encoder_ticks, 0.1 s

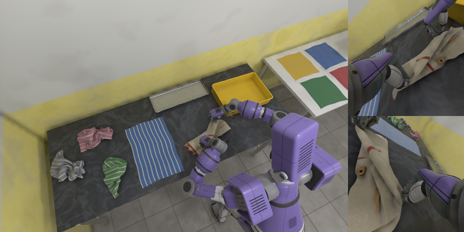R joints 97 21 -84 61 96 -49 -37, 611 -13 23, 0 -1 -100, 38 92 -1, 0, tips 14 38 125, 22 53 126, 1 52 126, -12 47 121. L joints 56 38 -41 131 23 -107 64, 436 152 76, -8 -2 -100, -97 -22 8, 0, tips 14 -38 125, 17 -50 125, 5 -49 125, -12 -47 122. Torso joints 429. Base. Camera 98 532 1308, 45 -19 -87, -38 -92 0
3148,2283,1093,2737,3137,1494,1629,0,14,38,125,22,53,126,1,52,126,-12,47,121,2682,2485,1584,3544,2309,832,2777,0,14,-38,125,17,-50,125,5,-49,125,-12,-47,122,429,0,0,2048

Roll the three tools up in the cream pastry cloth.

3169,2312,1074,2800,3087,1515,1753,0,20,80,103,18,28,114,5,38,119,-12,48,122,2710,2480,1599,3535,2328,823,2759,0,18,-62,115,19,-36,119,4,-45,122,-12,-48,122,429,0,0,2048
